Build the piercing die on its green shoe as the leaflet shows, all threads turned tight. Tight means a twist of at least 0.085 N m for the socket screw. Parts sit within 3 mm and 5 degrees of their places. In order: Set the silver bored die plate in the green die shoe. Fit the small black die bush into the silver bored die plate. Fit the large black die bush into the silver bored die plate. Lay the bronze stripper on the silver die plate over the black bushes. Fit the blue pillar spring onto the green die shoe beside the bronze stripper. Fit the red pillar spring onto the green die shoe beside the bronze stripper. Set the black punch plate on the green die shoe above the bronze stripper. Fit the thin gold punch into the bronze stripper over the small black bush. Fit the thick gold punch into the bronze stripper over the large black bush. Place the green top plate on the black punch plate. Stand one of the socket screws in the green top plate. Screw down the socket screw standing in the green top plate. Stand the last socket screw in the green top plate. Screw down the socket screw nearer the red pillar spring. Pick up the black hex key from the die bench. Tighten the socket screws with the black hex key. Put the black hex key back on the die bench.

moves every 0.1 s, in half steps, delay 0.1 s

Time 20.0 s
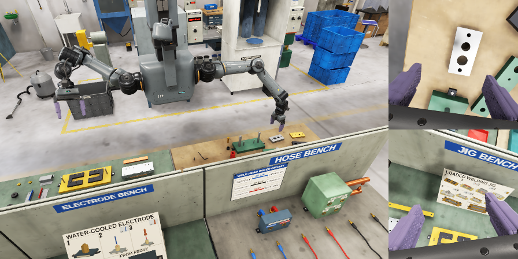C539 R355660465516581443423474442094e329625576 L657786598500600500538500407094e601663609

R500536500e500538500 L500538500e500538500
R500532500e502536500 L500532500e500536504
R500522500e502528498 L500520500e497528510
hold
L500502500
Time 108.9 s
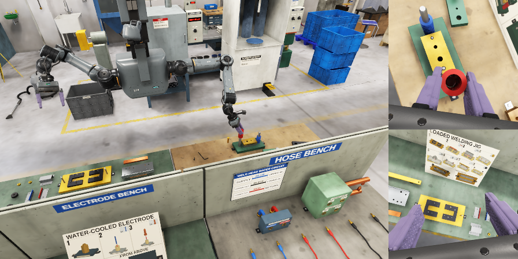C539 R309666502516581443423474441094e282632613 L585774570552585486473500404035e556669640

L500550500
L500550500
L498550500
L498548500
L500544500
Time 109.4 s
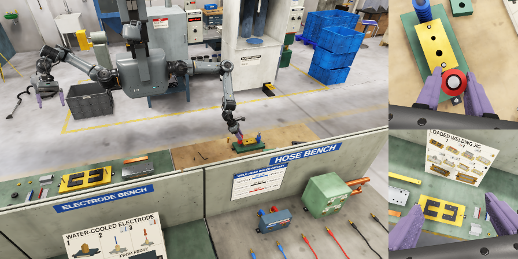C539 R309666502516581443423474441094e282632613 L585788570552585486473500404035e556679637

L500534500
L500522500
hold
hold
hold
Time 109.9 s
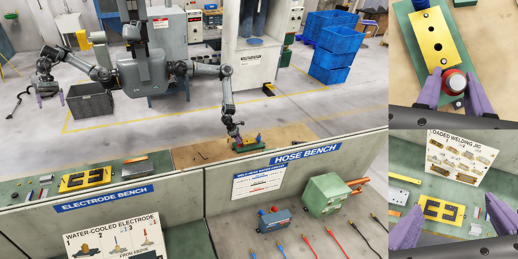C539 R309666502516581443423474441094e282632613 L585794570552584486473500404035e555682636

L500500500
L500502500500500500510
L500502500500500500508
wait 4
L500496500
L500482500
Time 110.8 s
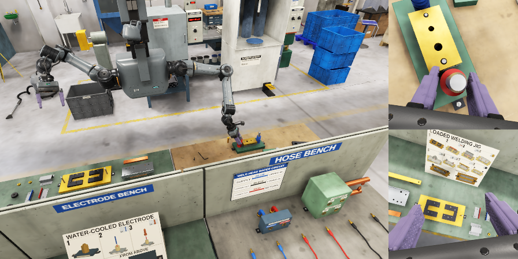C539 R309666502516581443423474441094e282632613 L585795570552584486473500404043e555682636

L500464500
L500438500
L506418503
L525414513498498498500
L543422528499496494537
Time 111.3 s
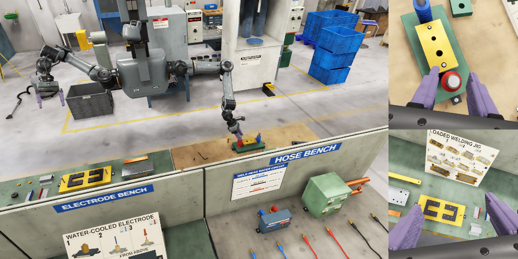C539 R309666502516581443423474441094e282632613 L585779570552584485473500404043e556669640

L564438540499494492500
L579456548497494492500e491450527
L586464555497494490500e489456525
L590466558497494490500
L588470555499494490500
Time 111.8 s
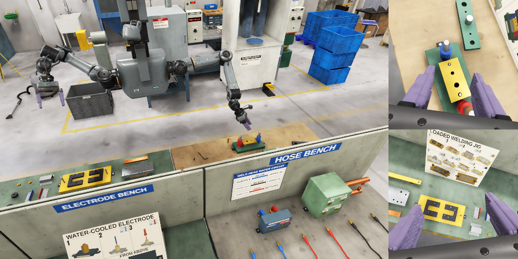C539 R309666502516581443423474441094e282632613 L605765583560579487479500402070e553655647

L588468555497494490500
L588470557497494490500
L588470557499494490500
L588470555499494490500
L588470555497494490500
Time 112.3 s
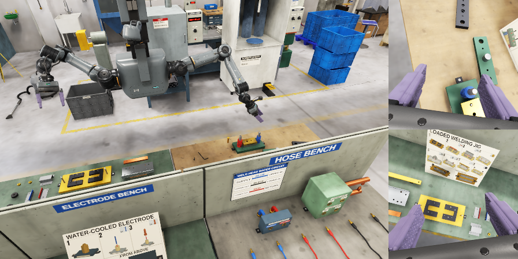C539 R309666502516581443423474441094e282632613 L630757599567573489484500401080e552650648

L588470557499494490500
L588470557499494490500
L588472555497494490500
L588476557499494490500
L582482555499494490500
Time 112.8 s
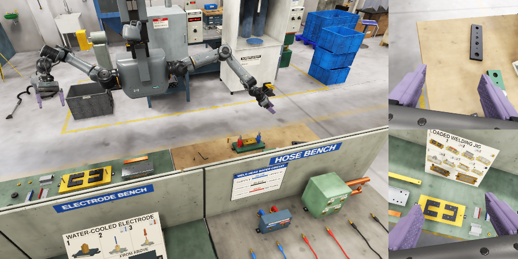C539 R309666502516581443423474441094e282632613 L654749614574566492490500401080e553653647

L575490548499494490500
L552504533
L528516518500498496500
L509514507
L502508502
